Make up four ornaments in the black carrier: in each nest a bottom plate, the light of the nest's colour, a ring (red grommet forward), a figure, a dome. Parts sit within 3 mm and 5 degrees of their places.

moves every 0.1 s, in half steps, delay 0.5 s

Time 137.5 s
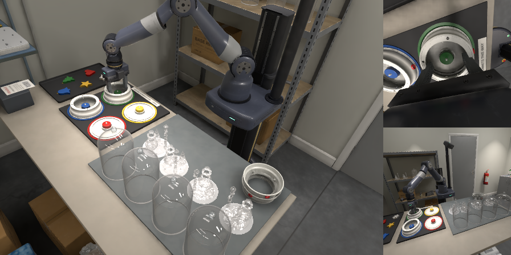C541 R429682514500600500568500573072e499577518

R500498500500500500490
hold
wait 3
R503480501
R504460499500498500462
R517450487500494500500
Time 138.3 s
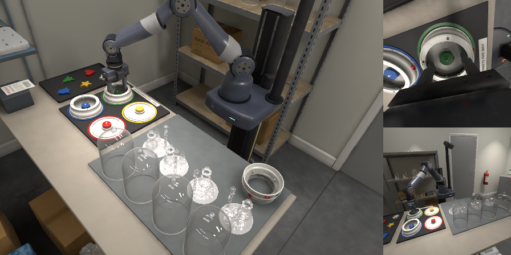C541 R429682514500600500568500573062e499577518

R534454472500488500500
R560462451502482499500
R581474432502476499500
R592482422502474499500
R596486420502474499500
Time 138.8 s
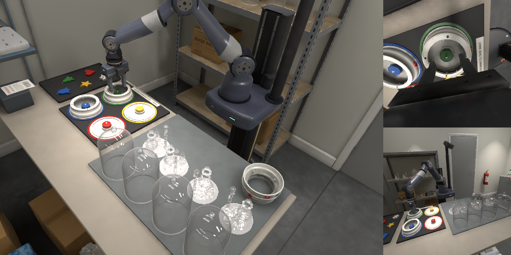C541 R430677514500600500568500574054e500575518

R594490421501474497500
R595494418501474497500
R595496418501476497500
R596496420501474497500
R594496421499474498500
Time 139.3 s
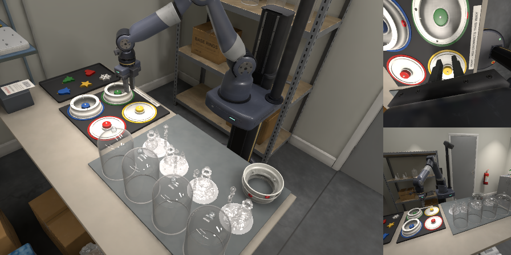C541 R449669498500600502552498586024e514563512

R593498419500474500500
R595498418502474499500
R594498421501474497500
R592498422501476497500
R595496418502474499500
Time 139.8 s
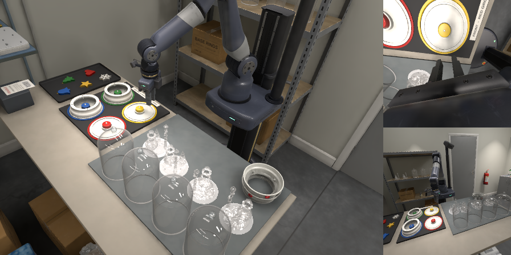C541 R475668476501600504529496596024e530556504

R593498419502474499500
R593498419499474498500
R593498419499474498500
R593498419502474499500
R594498417502474499500
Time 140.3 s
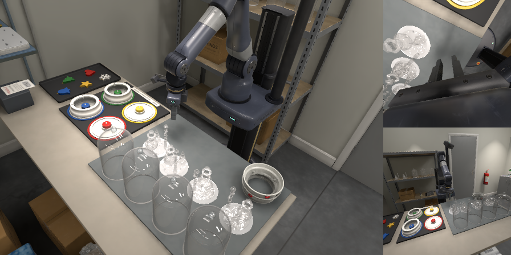C541 R503668452499600506503494600024e545552496

R593496419502476499500
R593496419502476499500
R593498419499474498500
R593498419499474498500
R591498420502474499500
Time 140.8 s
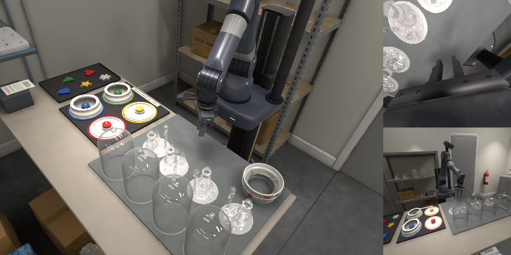C541 R529667431498600508478492597024e554554486

R591498420502474499500
R594500421500474500500
R592502422500476500500
R592506422500474500500
R587512426500474500500
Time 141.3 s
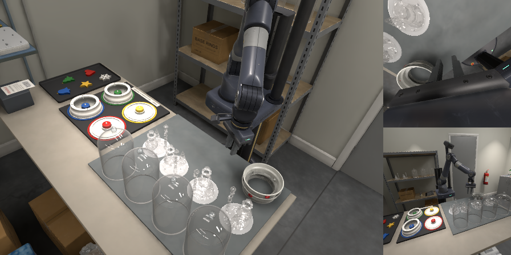C541 R552667411496600509458490590024e561558476

R580518431501476502500
R560524449501482502500
R537528469500488500500
R515520488499494498500
hold
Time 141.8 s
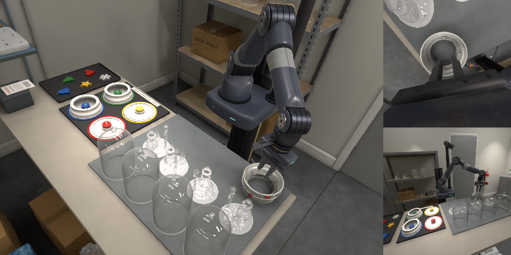C541 R578668390493599509437489577024e573569461

hold
hold
hold
hold
hold
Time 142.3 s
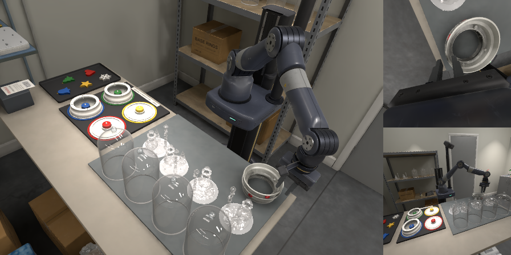C541 R590674379491599509428488568024e581582451

R497498503
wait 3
R499500503
R500504504
R498508505
R498510505
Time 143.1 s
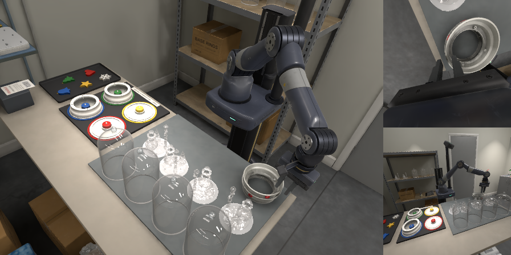C541 R589674380491599508428488568024e581581451

R497510503
R499510503
R500510504
R500510504
R499510503
R499508503
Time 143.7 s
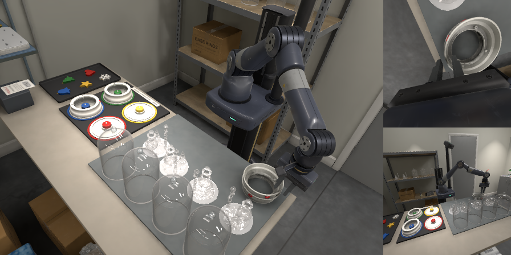C541 R589676380491599508428488568024e581581451

hold
hold
hold
R499498503500500500475
hold
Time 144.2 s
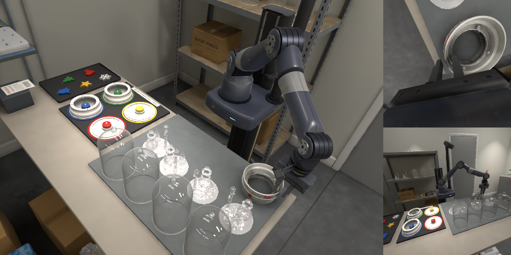C541 R589679380491599508428488568024e581582450

hold
hold
hold
hold
R501488502
R499462503497500499500
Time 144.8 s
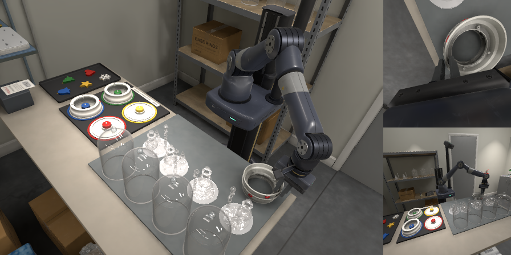C541 R589679381491599508428488568005e581582450

R489440511493500494500
R469434531483500483500
R452442548475500473500
R440454562468500467500
R436466567466498462500
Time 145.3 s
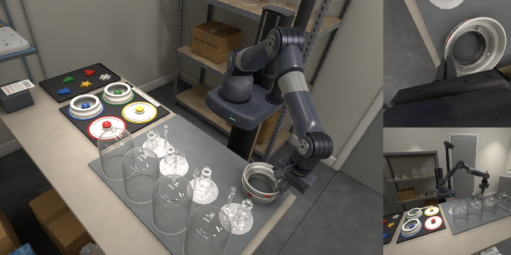C541 R589677381491599508428488568003e581582450

R432468569463498460500
R432468569464500462500
R433466571467500464500
R435466570467500464500
R437466565464500462500
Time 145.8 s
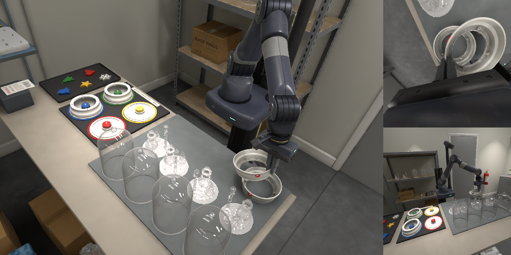C541 R578663391514598487429519568003e570563468

R441470559464498462500
R451476551464498462500
R462484540462498463500
R471492530462500461500
R480498521463500460500
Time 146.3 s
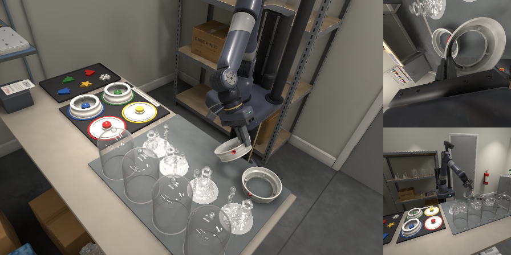C541 R559654410546577457444563554003e557552491

R488504513462500463500
R495510508462500463500
R500516504464498462500
R501518502464498462500
R501520502467500465500
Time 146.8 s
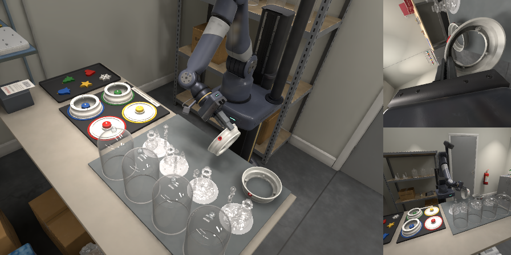C541 R548649421567537436473593526003e541555492

R500522504472500472500
R501526504482500481500
R501522504492500490500
R498508505
R493496509501500502511
